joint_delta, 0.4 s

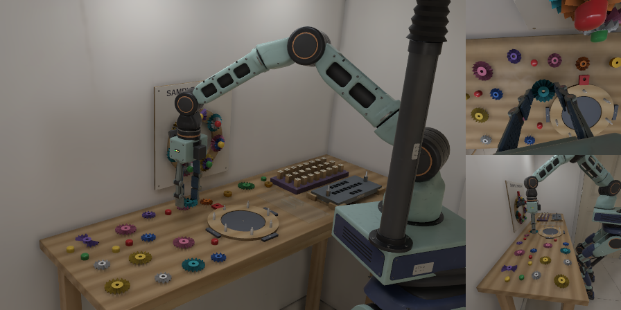R joints -37 50 15 77 -13 55 21, 443 434 855, 0 0 -100, 56 -83 -1, 53. Torso joints 328. Base. Camera -856 788 1490, 88 -33 -35, -33 -94 5

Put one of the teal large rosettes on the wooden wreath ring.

R585413485666517417484497
